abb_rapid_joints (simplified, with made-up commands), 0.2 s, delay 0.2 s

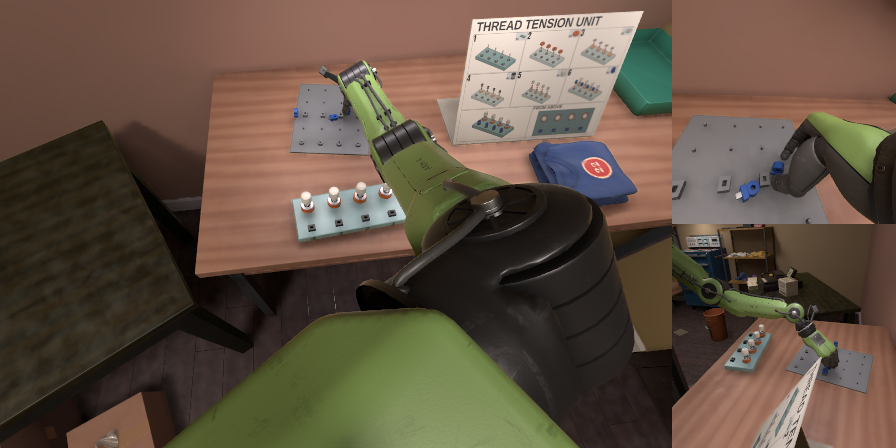R joints 41 30 36 -47 63, 635 -543 39, 28 9 -95, 32 -95 0, 14, tips 15 26 124, 15 66 125, 6 44 74, -10 41 66. Torso joints 744. Base. Head -40 62. Camera 99 -42 680, 36 -30 -88, -64 -77 0
MoveAbsJ [41.5,30.4,35.6,-46.5,63.0], v10, fine, tool0;
g_MoveTo 14.0;
Set_thumb [14.8,26.0,124.1];
Set_index [15.0,66.3,125.1];
Set_middle [6.3,43.6,74.0];
Set_ring [-10.1,40.5,65.8];
Set_torso [744.3];
Set_base [0.0,0.0,0.0];
Set_head [-40.0,62.0];

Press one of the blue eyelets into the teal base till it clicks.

MoveAbsJ [42.4,30.1,33.0,-44.5,62.0], v60, fine, tool0;
g_MoveTo 13.9;
Set_thumb [14.4,26.1,124.3];
Set_index [14.7,66.8,125.1];
Set_middle [6.2,43.5,74.0];
Set_ring [-10.1,40.7,66.1];
Set_head [-39.9,62.0];
